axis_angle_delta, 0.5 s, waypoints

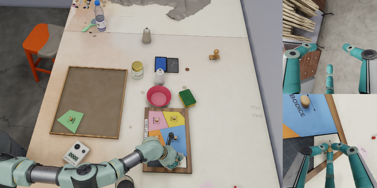R 179 -928 790, 10 -51 -85, -78 -58 26, 11, tips 0 -13 146, 11 6 146, -13 8 147. L 343 568 889, 28 74 -61, 70 -59 -40, 73, tips 0 45 146, 39 -22 146, -39 -22 146. Base. Camera -195 -795 1987, 52 4 -85, 7 -100 -1

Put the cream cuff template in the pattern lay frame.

right position: -0.2 -0.6 -0.3; rotation: -0.16 0.98 -0.13 0.4; gripper: 0.0; thumb: -0.1 1.1 -0.5; index: -1.1 -0.6 -0.6; middle: 1.2 -0.9 -0.7
left position: -0.1 0.0 0.0
base: -0.1 0.0 0.0
